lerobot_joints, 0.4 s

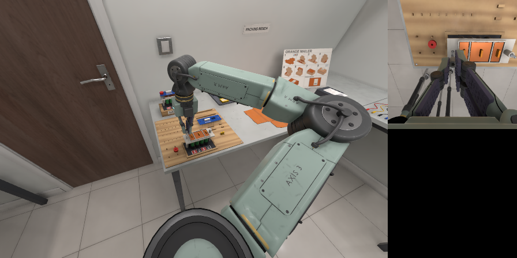R joints 53 110 -75 115 -65 94 41, 633 69 132, 0 0 -100, 42 -91 0, 9. Torso joints 591. Base. Head 4 44. Camera 238 6 518, 72 5 -70, 7 -100 0
{"j1.pos": 52.6, "j2.pos": 110.4, "j3.pos": -75.1, "j4.pos": 114.8, "j5.pos": -65.4, "j6.pos": 94.1, "j7.pos": 40.7, "grip.pos": 7, "t1.pos": 591.1, "forward.pos": 0.0, "left.pos": 0.0, "turn_left.pos": 0.0, "pan.pos": 4.3, "tilt.pos": 44.1}

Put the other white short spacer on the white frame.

{"j1.pos": 52.4, "j2.pos": 109.8, "j3.pos": -76.3, "j4.pos": 115.4, "j5.pos": -66.4, "j6.pos": 93.1, "j7.pos": 41.0, "grip.pos": 0, "t1.pos": 591.1, "forward.pos": 0.0, "left.pos": 0.1, "turn_left.pos": 0.0, "pan.pos": 4.1, "tilt.pos": 44.1}
